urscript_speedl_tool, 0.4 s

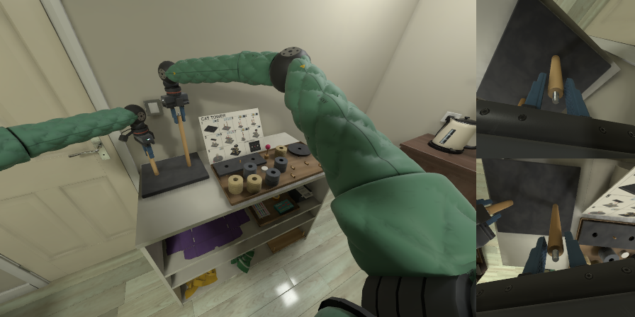R -289 294 760, 0 100 0, 71 0 70, 30. L -451 449 680, 0 100 0, -77 0 63, 30. Base. Head -22 34. Camera 1466, 0 57 82, 100 -1 0

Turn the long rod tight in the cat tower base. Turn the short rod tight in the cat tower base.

speedl(in_tool([0.000, -0.001, 0.001, -0.01, 0.00, -1.97]), a=5) # right
rq_move(187) # right
speedl(in_tool([0.000, 0.000, 0.001, 0.00, 0.00, -1.99]), a=5) # left
rq_move(184) # left
set_base([0.000, 0.000, 0.000])
set_head([0.00, 0.00])
